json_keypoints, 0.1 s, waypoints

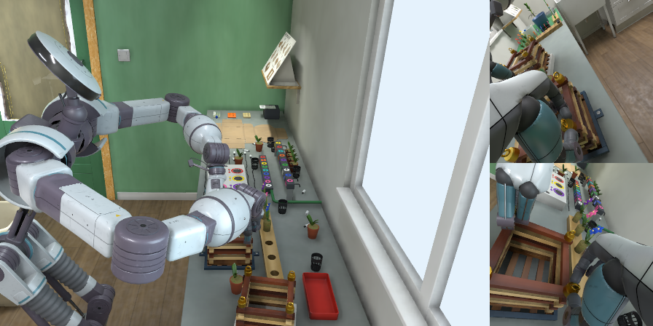R 702 -68 119, 0 -1 -100, 34 94 -1, 6, tips 21 38 133, 27 75 135, 9 54 81. L 568 62 116, 1 1 -100, -9 100 1, 7, tips 25 -38 133, 26 -77 135, 9 -54 80. Base. Camera 602 -1278 976, 5 91 -42, 100 -4 3
{"right": {"points": [702.0, -66.4, 238.9, 697.5, -79.8, 119.1, 706.2, -55.4, 118.8], "thumb": [21.3, 38.4, 132.7], "index": [27.4, 75.3, 134.7], "middle": [9.0, 53.9, 80.5]}, "left": {"points": [566.7, 60.1, 235.6, 566.6, 75.0, 115.7, 569.0, 48.3, 115.4], "thumb": [25.0, -38.4, 132.9], "index": [26.4, -76.6, 135.0], "middle": [9.0, -54.4, 80.2]}, "base": [0.0, 0.0, 0.000]}

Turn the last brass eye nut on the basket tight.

{"right": {"points": [699.4, -67.6, 236.9, 692.1, -74.6, 116.9, 707.1, -61.5, 116.9], "thumb": [26.3, 46.4, 129.7], "index": [27.4, 69.3, 131.7], "middle": [9.0, 56.2, 78.1]}, "left": {"points": [567.6, 57.3, 236.4, 572.6, 67.6, 116.5, 561.8, 50.8, 116.3], "thumb": [25.0, -48.4, 128.9], "index": [28.4, -66.6, 130.0], "middle": [9.0, -56.4, 78.2]}, "base": [0.0, 0.1, 0.000]}
